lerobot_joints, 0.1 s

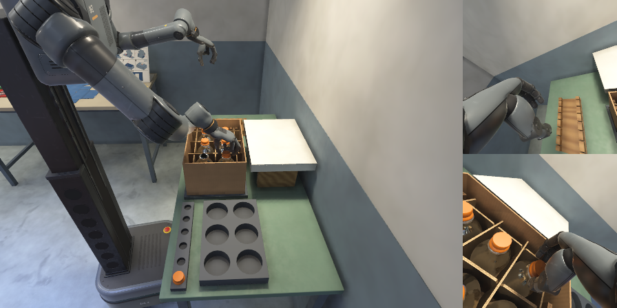R joints 40 28 -92 86 2 -69 107, 493 -22 196, 1 -3 -100, 99 -15 2, 43, tips 17 17 124, 26 76 125, 6 77 125, -13 41 62. L joints -11 50 0 129 23 -80 50, 478 401 452, 1 0 -100, -90 -43 -1, 44, tips 17 -16 124, 26 -77 124, 6 -77 125, -13 -40 66. Torso joints 913. Base. Camera 332 -850 832, 17 77 -61, 98 -21 1
{"right_j1.pos": 40.3, "right_j2.pos": 27.9, "right_j3.pos": -91.6, "right_j4.pos": 86.4, "right_j5.pos": 2.3, "right_j6.pos": -68.6, "right_j7.pos": 107.4, "right_grip.pos": 45, "right_thumb_x.pos": 16.8, "right_thumb_y.pos": 16.8, "right_thumb_z.pos": 123.8, "right_index_x.pos": 26.2, "right_index_y.pos": 76.2, "right_index_z.pos": 125.1, "right_middle_x.pos": 5.6, "right_middle_y.pos": 76.5, "right_middle_z.pos": 124.9, "right_ring_x.pos": -13.3, "right_ring_y.pos": 41.1, "right_ring_z.pos": 62.4, "left_j1.pos": -11.3, "left_j2.pos": 50.4, "left_j3.pos": 0.4, "left_j4.pos": 128.7, "left_j5.pos": 22.9, "left_j6.pos": -80.3, "left_j7.pos": 50.4, "left_grip.pos": 46, "left_thumb_x.pos": 16.8, "left_thumb_y.pos": -16.4, "left_thumb_z.pos": 123.6, "left_index_x.pos": 26.3, "left_index_y.pos": -76.9, "left_index_z.pos": 124.5, "left_middle_x.pos": 5.6, "left_middle_y.pos": -77.3, "left_middle_z.pos": 124.6, "left_ring_x.pos": -13.1, "left_ring_y.pos": -39.8, "left_ring_z.pos": 66.3, "t1.pos": 912.8, "forward.pos": 0.0, "left.pos": 0.0, "turn_left.pos": 0.0}

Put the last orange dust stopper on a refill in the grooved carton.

{"right_j1.pos": 40.3, "right_j2.pos": 27.9, "right_j3.pos": -91.6, "right_j4.pos": 86.4, "right_j5.pos": 2.3, "right_j6.pos": -68.6, "right_j7.pos": 107.4, "right_grip.pos": 44, "right_thumb_x.pos": 16.9, "right_thumb_y.pos": 17.2, "right_thumb_z.pos": 123.8, "right_index_x.pos": 26.5, "right_index_y.pos": 76.3, "right_index_z.pos": 125.1, "right_middle_x.pos": 5.6, "right_middle_y.pos": 76.1, "right_middle_z.pos": 124.9, "right_ring_x.pos": -13.3, "right_ring_y.pos": 40.6, "right_ring_z.pos": 65.9, "left_j1.pos": -11.3, "left_j2.pos": 50.4, "left_j3.pos": 0.4, "left_j4.pos": 128.7, "left_j5.pos": 22.9, "left_j6.pos": -80.3, "left_j7.pos": 50.5, "left_grip.pos": 47, "left_thumb_x.pos": 16.8, "left_thumb_y.pos": -16.5, "left_thumb_z.pos": 123.6, "left_index_x.pos": 26.7, "left_index_y.pos": -76.9, "left_index_z.pos": 124.5, "left_middle_x.pos": 5.6, "left_middle_y.pos": -78.2, "left_middle_z.pos": 124.4, "left_ring_x.pos": -13.2, "left_ring_y.pos": -39.9, "left_ring_z.pos": 66.1, "t1.pos": 912.8, "forward.pos": -0.2, "left.pos": 0.0, "turn_left.pos": 0.0}
